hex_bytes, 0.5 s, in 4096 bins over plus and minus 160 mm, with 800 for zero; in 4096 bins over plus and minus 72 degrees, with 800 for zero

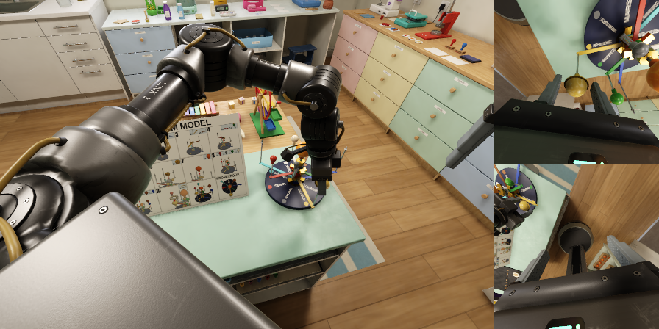R 327 211 167, 0 100 0, 81 0 -59, 110. L 214 501 381, 25 97 -4, 22 -1 98, 55. Base. Head 36 48. Camera 682, 0 74 67, 100 0 0

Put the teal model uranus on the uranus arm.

80080080080080080000082C7FB6BB8008008007F5800800800800800
